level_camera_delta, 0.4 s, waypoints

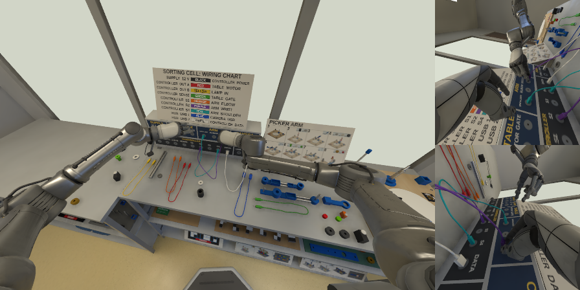R 33 532 594, -8 65 76, -95 -29 14, 0, tips 17 41 134, 17 61 136, 7 49 68, -11 46 60. L -153 471 577, 46 57 68, -85 50 16, 16, tips 15 -28 134, 16 -74 135, 7 -47 80, -11 -43 71. Base. Camera 1500, 0 69 72, 100 0 0

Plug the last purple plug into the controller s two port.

R501500501500500500500t501505498i501495499r500500500 L500501501500500500499t500500500i500500500m500500500r500500500 B500500500
